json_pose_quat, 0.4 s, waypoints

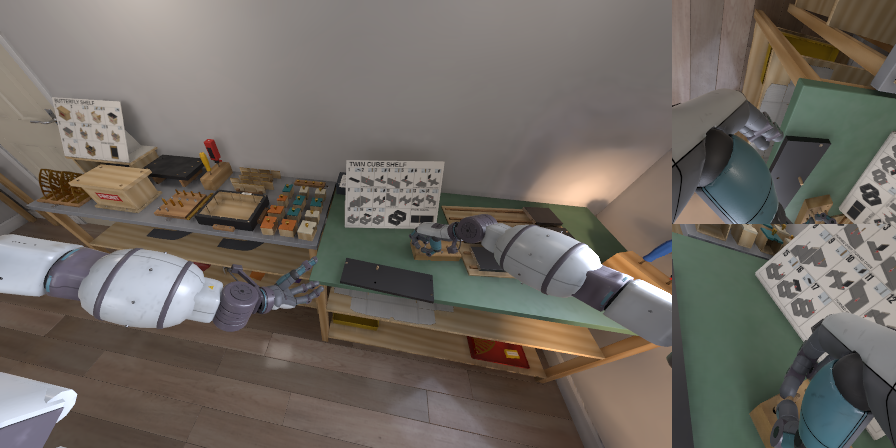R 744 -224 49, 4 4 -100, 71 70 5, 0, tips 24 45 133, 28 69 136, 9 55 82. L 498 145 144, 74 -67 0, 0 0 100, 119, tips 22 13 152, 30 -129 154, 5 -130 154. Base. Camera 132 14 753, 70 12 -71, 17 -99 0
{"right": {"position": [0.744, -0.224, 0.049], "rotation": [0.009, 0.385, 0.923, 0.025], "gripper": 0.000, "thumb": [0.024, 0.045, 0.133], "index": [0.028, 0.069, 0.136], "middle": [0.009, 0.055, 0.082]}, "left": {"position": [0.498, 0.145, 0.144], "rotation": [0.648, 0.646, 0.287, 0.285], "gripper": 0.119, "thumb": [0.022, 0.013, 0.152], "index": [0.030, -0.129, 0.154], "middle": [0.005, -0.130, 0.154]}, "base": [0.000, 0.000, 0.000]}

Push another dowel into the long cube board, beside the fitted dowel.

{"right": {"position": [0.721, -0.200, 0.078], "rotation": [0.012, 0.389, 0.921, 0.028], "thumb": [0.024, 0.048, 0.132], "index": [0.028, 0.066, 0.134], "middle": [0.009, 0.055, 0.081]}, "left": {"thumb": [0.022, 0.014, 0.152], "middle": [0.006, -0.130, 0.155]}}
